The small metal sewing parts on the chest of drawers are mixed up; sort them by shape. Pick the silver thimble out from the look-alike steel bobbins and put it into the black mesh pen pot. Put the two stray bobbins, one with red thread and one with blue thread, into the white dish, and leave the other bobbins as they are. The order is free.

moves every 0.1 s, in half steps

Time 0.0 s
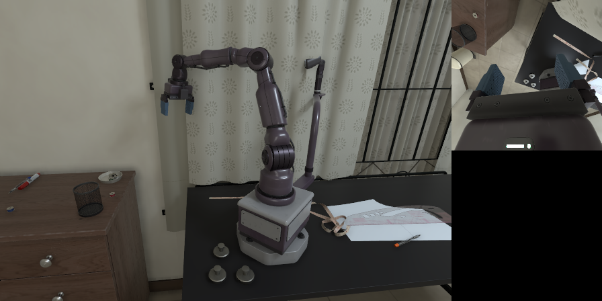C522 R456556490486599502577510563094e531507457

hold
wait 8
R483506491504498504476
R464514478508494509500
R445524469513492515500
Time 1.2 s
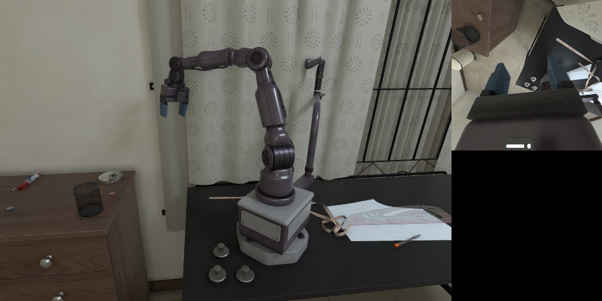C522 R451558487482598505575511565070e530507456

R427532467517490519500
R416542473520486522500
R412550483523486525500
R412558496523486525500
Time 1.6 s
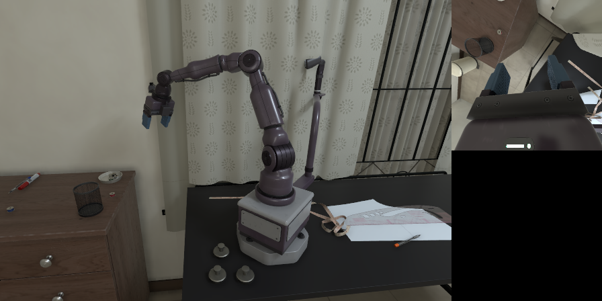C522 R433568482465592517567512574070e523508457

R412560507523486525500
R414564518521486524500
R417566524521486524500
R418568528521488524500
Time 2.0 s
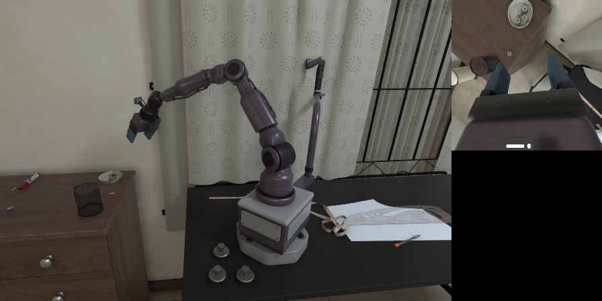C522 R415581485448581526557510582070e512516461

R419566530523488525500
R419566530523488525500
R422564527521488524500
R440550520516490518500
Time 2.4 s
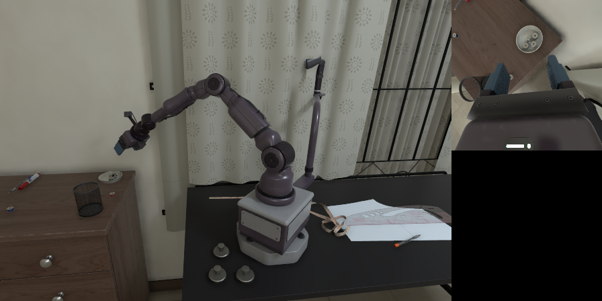C522 R400594490434568532549507587070e497526460

R460532515511492512500
R470524514509496510500
R471526513508496509500
R471526510507496507500
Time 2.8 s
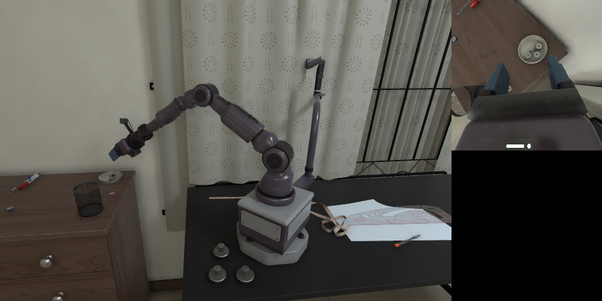C522 R392601493427560533544504590070e487532453

R464532517509496510500
R447538516515492516500
R445532514515492513500
R460526512
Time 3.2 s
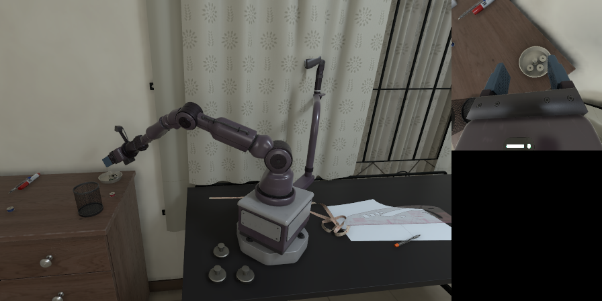C522 R382608495421551534539500592070e476547441

R480516510503500503500
hold
hold
hold
hold
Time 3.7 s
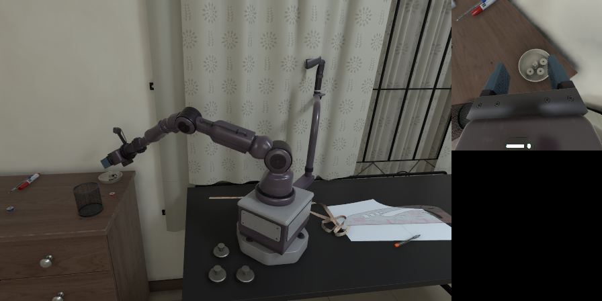C522 R380610496420550534539500592070e474551443

hold
R500502500e496506493
Re492510483
Re490514477
Re491516475
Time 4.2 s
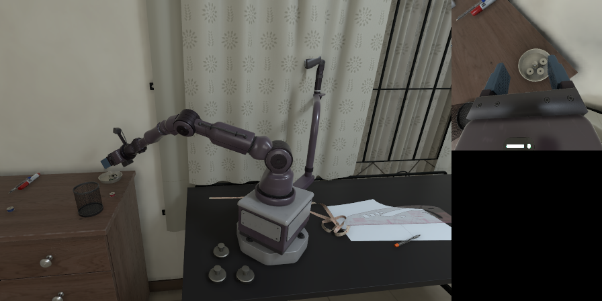C522 R380610496420550534539500592070e473553440

Re490518474
R499502501500500500460e490522477
R495514510501502501460e492532491
R488528519501502504460e492546510
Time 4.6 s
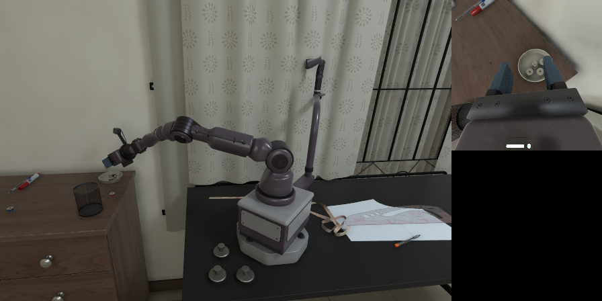C522 R380611497420550534539500592045e471558436

R477546529503502506500e494566532
R471556534504502507500e499580550
R473554527
R474540518
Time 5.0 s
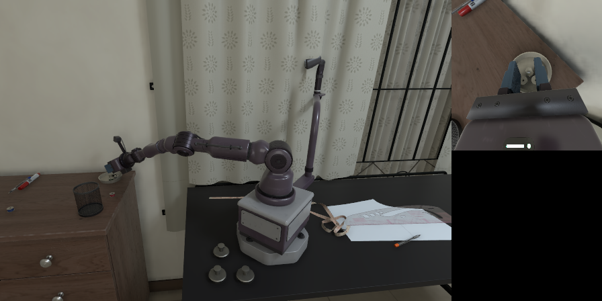C522 R374622502419546536540500591027e471572445

R477524516501502501500
R484518512
R490514501
R496508498
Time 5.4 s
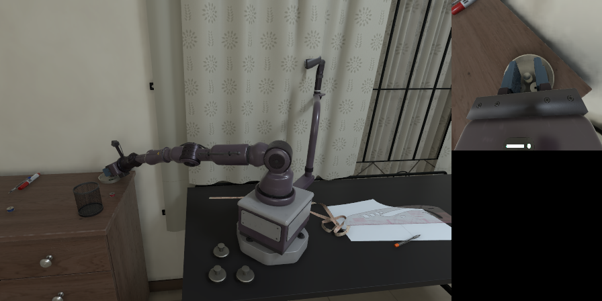C522 R371626504419545537541499591027e474585452

hold
hold
hold
R500500500499500501473
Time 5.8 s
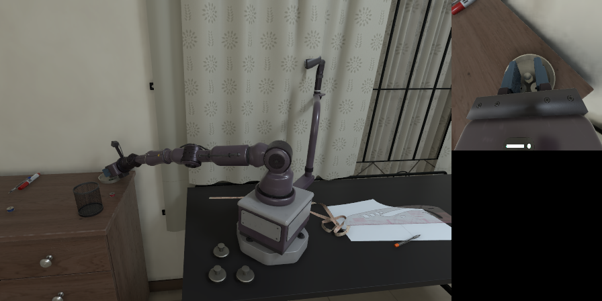C522 R371627504419545537541500591027e475586453

hold
R501498501500500500500
hold
R500490500
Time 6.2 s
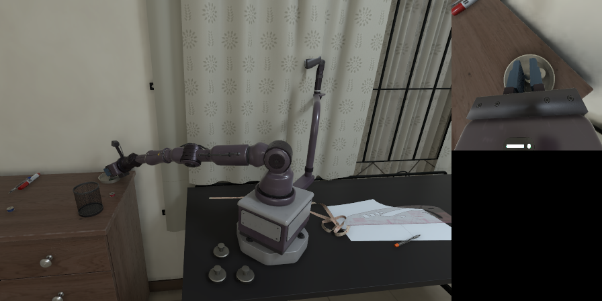C522 R371626504419545537541500591014e475585452

R501474499
R503456489499498496500
R507446469498496491500
R514450450495492483500
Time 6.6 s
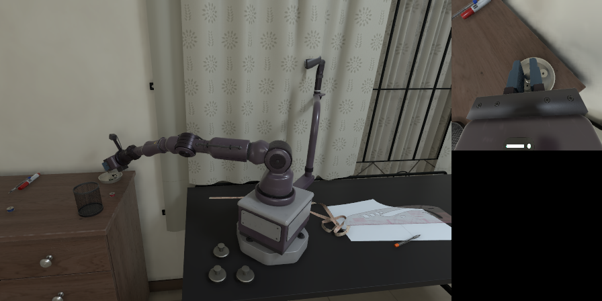C522 R372617500420549534539500592014e472573447

R521462427493490474500
R527474416492488470500
R531478410492488467500
R531480410492486467500
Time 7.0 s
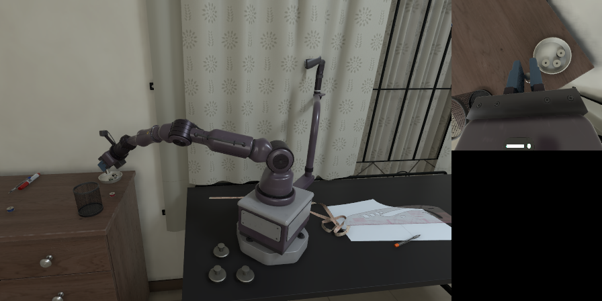C522 R378611482430567524530497595014e471558432

R531480410492486467500
R531480410492486467500
R530480408492488467500
R530478408492488467500
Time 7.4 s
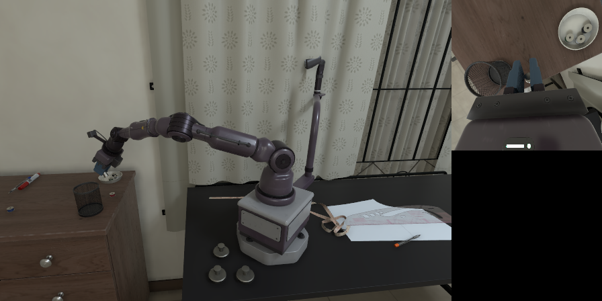C522 R384607463445583513519497598014e473550419

R531478410492488467500
R530478414490488468500
R527480422493488471500
R522484437495490477500
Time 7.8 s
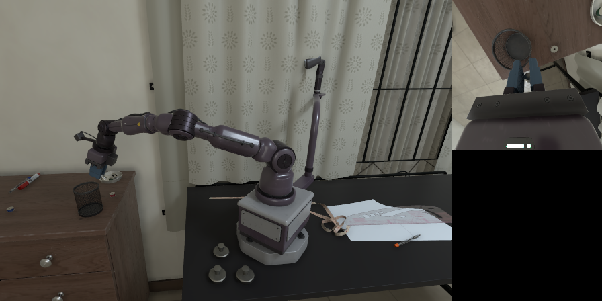C522 R390602445463593504510499600014e475547412

R515488454
R509492471
hold
hold
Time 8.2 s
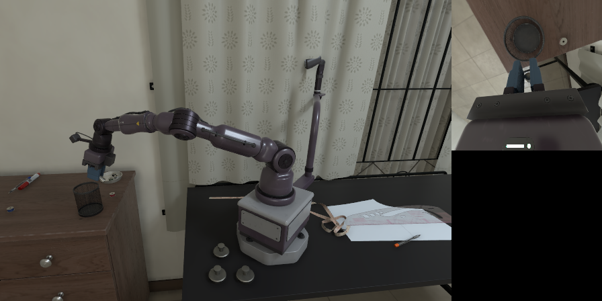C522 R392601440466594503509500600014e477545408

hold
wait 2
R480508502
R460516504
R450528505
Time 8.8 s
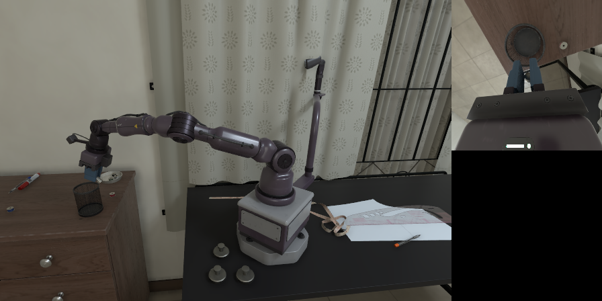C522 R388602440466594503509500600014e474550412

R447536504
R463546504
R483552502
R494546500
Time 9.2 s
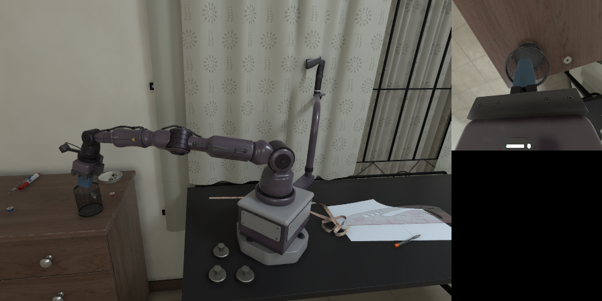C522 R380611441466594503509500600000e470562422

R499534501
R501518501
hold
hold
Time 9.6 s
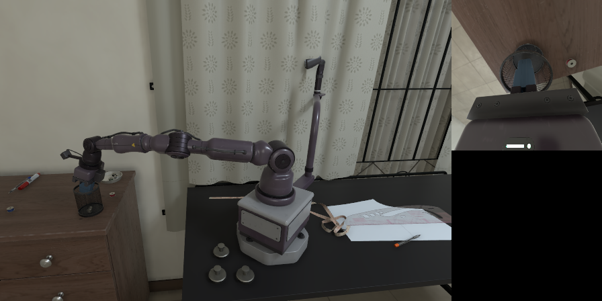C522 R380616441466594503509500600000e470564421

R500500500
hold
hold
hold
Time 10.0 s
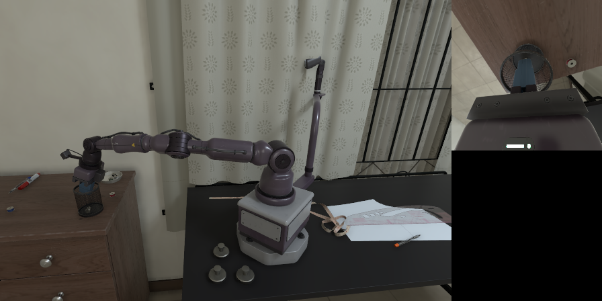C522 R380616441466594503509500600000e470564421

R501480501
R503460503500500500534
R508446512501502507500
R517446522503504516500
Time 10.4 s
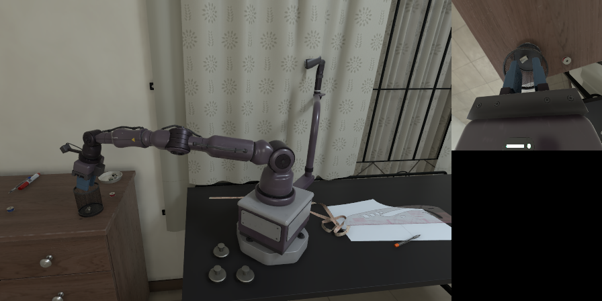C522 R381611442465594503509500600022e471559420

R525454531504506526500
R529470538504506531500
R532486541507508534500
R532498541507508534500e533436495
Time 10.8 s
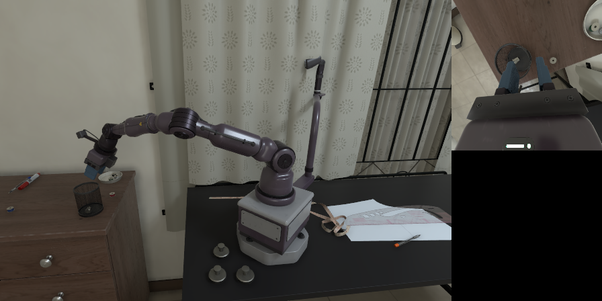C522 R386602449447585507513499599034e477543410

R529512538505508533500e527442518
R525520537506508530500
R521524527507508526500
R519524521506506519500
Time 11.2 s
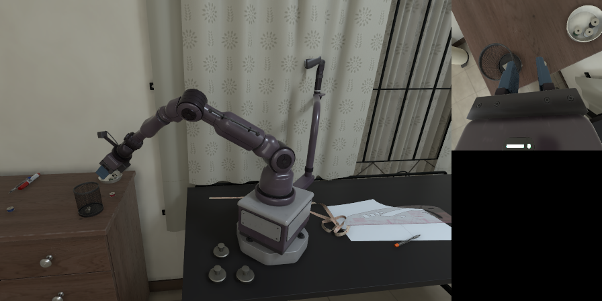C522 R392605457428568515520500598034e482533416

R516526518503504516500e493510495
R513526518503504519500e487528474
R514528522505506523500e482544459
R517528525506506524500e481550461
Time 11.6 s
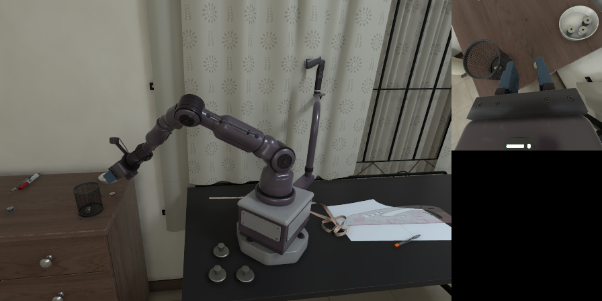C522 R395611461420557520524500597034e479538412

R517526525506504519500e485536487
R515522519502502509500e491514508
R509514510e496502514
hold
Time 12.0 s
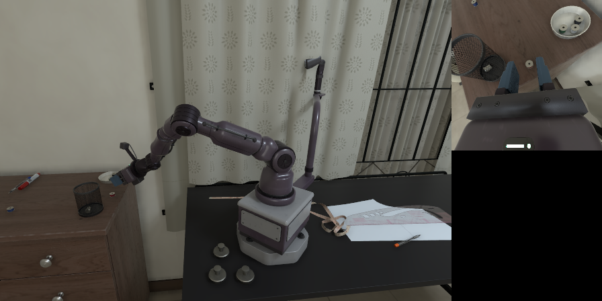C522 R398616465416550522526500597034e477543411

hold
hold
hold
R489514502
R478528506
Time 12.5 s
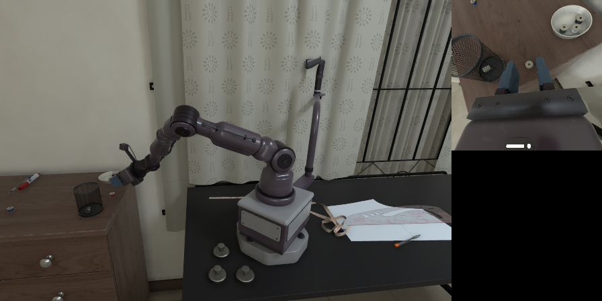C522 R397618465416550522526500597034e477544412

R468542510
R463546509
R468542510
R477532507
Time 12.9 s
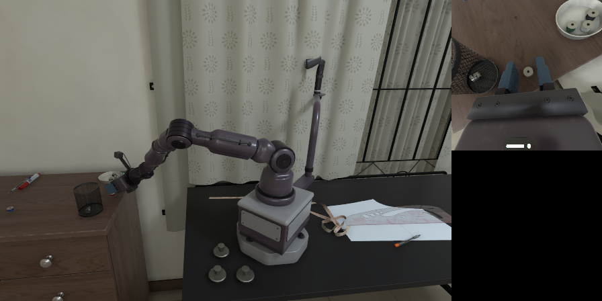C522 R390627467416550522526500597034e472554415

R483524505
R486518502
R493510501
hold
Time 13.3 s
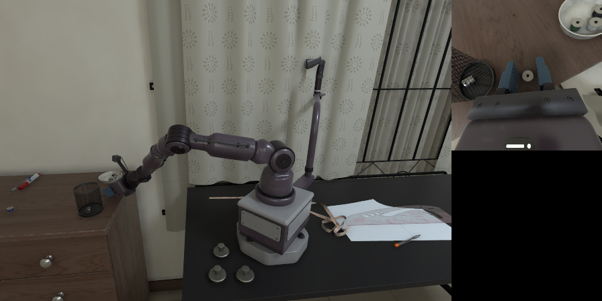C522 R388630468416550522526500597034e471558417

R500500500
hold
hold
R500500500500500500478
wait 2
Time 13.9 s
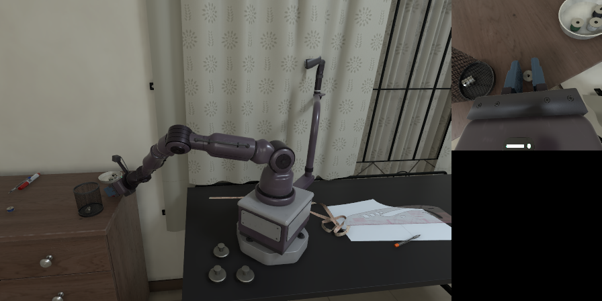C522 R388630468416550522526500597019e471558417

hold
R500488503
R498470504
R495458524501504504504
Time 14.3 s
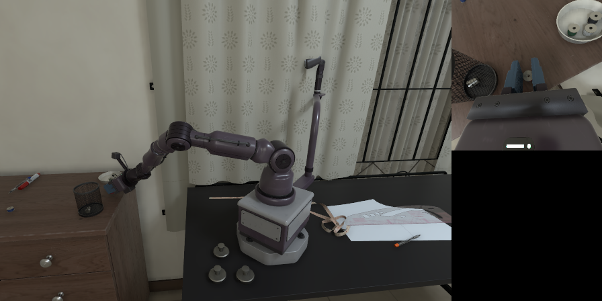C522 R387626468416550522526500597019e472556417

R484456554502508509500
R477458582505512514500
R475466598506516516500
R474474599506516516500
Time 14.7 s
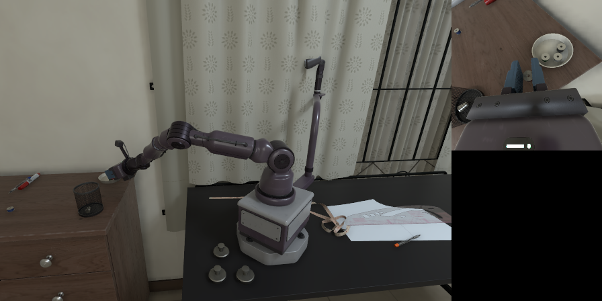C522 R382618486415541532535500594019e471558425

R475478592505516514500
R482482576505512512500
R487488552
R493494531
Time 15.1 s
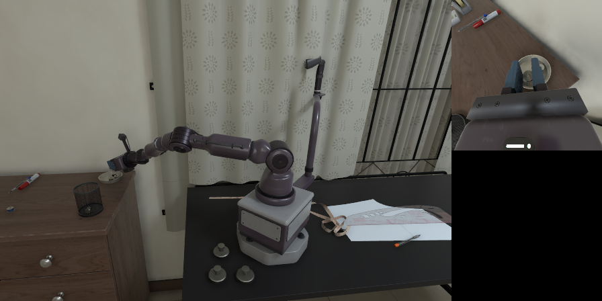C522 R379615499414534539541500591019e470564435

hold
hold
hold
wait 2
R490508504
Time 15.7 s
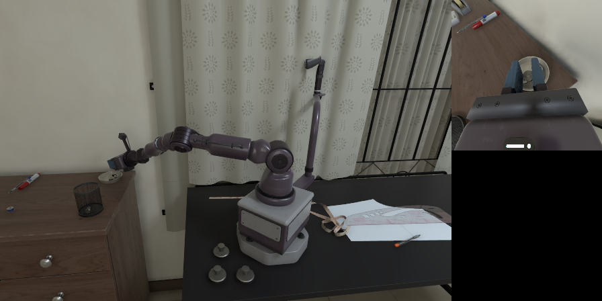C522 R379614501414534539541500591019e470565436

R481520509
R474532513
R471538513
R478536512
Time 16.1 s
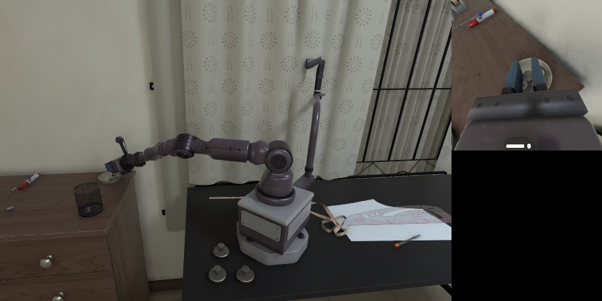C522 R373620503414534539541500591019e471574443

R487532506
R494526503
R496520501
hold
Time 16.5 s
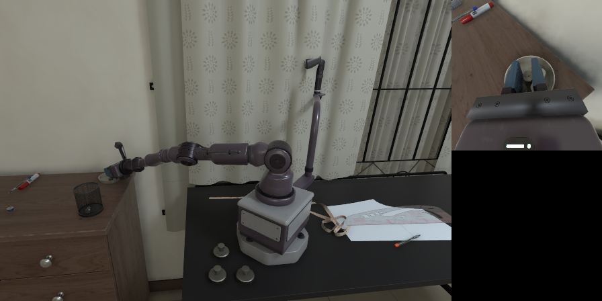C522 R371626504414534539541500591019e473582448

R499502501500500500510
R501500501500500500507
hold
hold
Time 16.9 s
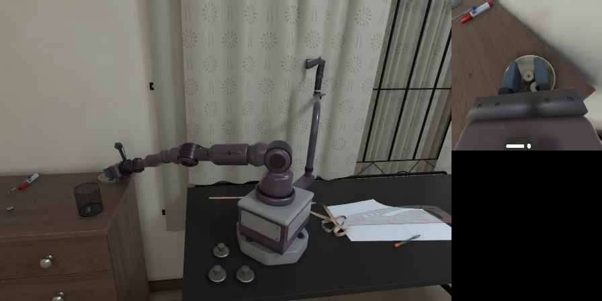C522 R371626504414534539541500591026e473583448

hold
hold
R506482497500500500508
R513462494499502499500
R529448482493506493500
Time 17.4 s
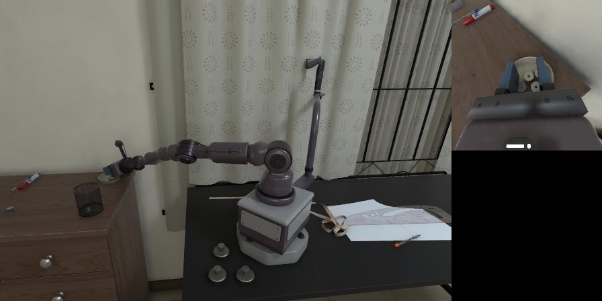C522 R373622503415534539542500591034e471577445

R550452471488510484500
R564450461484514479500
R576448456481516476500
R583446449480516475500
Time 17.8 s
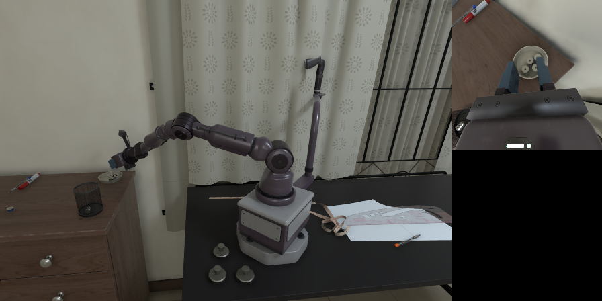C522 R386611497424549542550503586034e473550435

R585446445481518476500
R586448443481520479500
R586452443481522482500
R590452448482522484500
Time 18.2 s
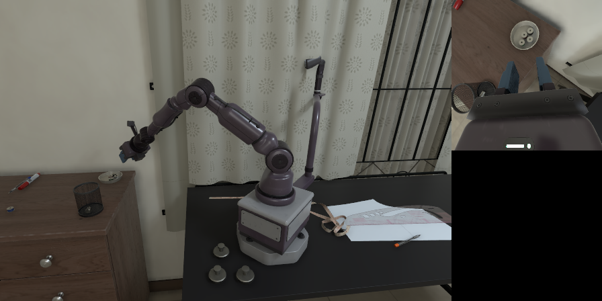C522 R404600485439565544563507578034e487525432

R592452452485520484500e574424484
R594450461487520485500e577432481
R597450467488522487500e581440486
R602450475489522488500
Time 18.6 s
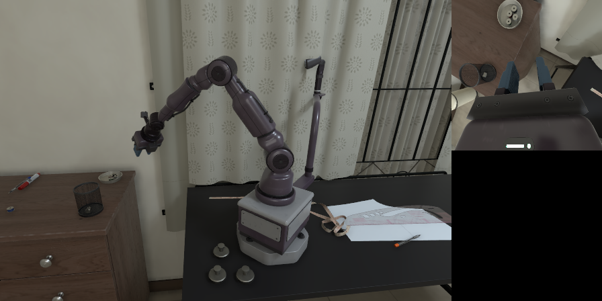C522 R424590476452575545574507567034e504511429

R601450481491522490500
R603450488493522490500
R603448498495522491500
R606448507496524493500
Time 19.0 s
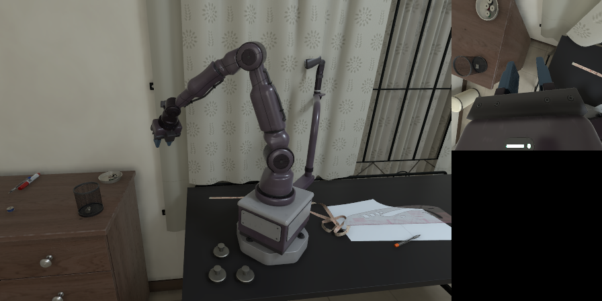C522 R446579473464580547584505555034e524502428

R606450512497524494500
R604452517499526496500
R605452521499526496500
R606454522499526496500
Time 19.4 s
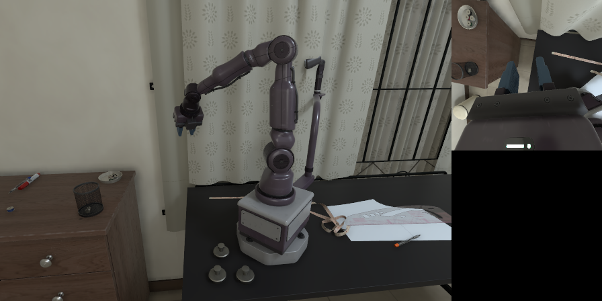C522 R468569476475582551592503539034e545499429

R605454524500528497500
R606454525503528497500
R608456524503528497500
R608458521501530499500
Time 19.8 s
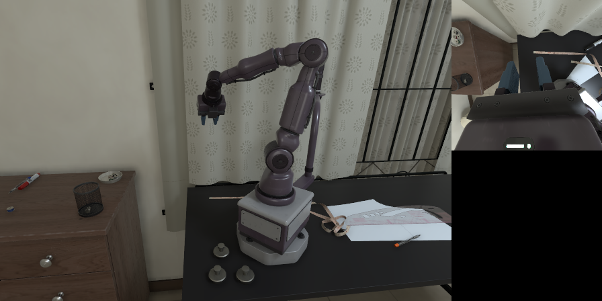C522 R490560481486582556598502521034e565502427

R609458520501530499500
R611460518501530499500e578534478
R611460516501530499500
R610460511501530501500
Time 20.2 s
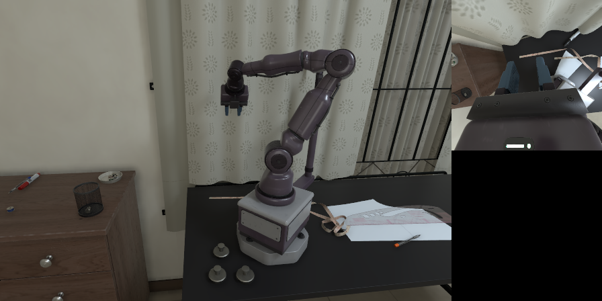C522 R513552485498582558600502501034e581509423

R611460510503530503500
R614462507504532502500
R614462504504532502500
R613460500504532502500
